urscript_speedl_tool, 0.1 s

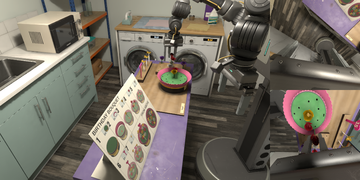R 215 528 1145, 0 99 10, -100 0 1, 23. L 293 391 501, 0 100 0, -11 0 99, 110. Camera 739, -2 57 82, 100 4 0

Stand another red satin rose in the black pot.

speedl(in_tool([0.177, -0.083, -0.104, -0.02, 0.02, -0.48]), a=5) # right
rq_move(209) # right
speedl(in_tool([0.000, 0.000, 0.000, 0.00, 0.00, 0.00]), a=5) # left
rq_move(0) # left
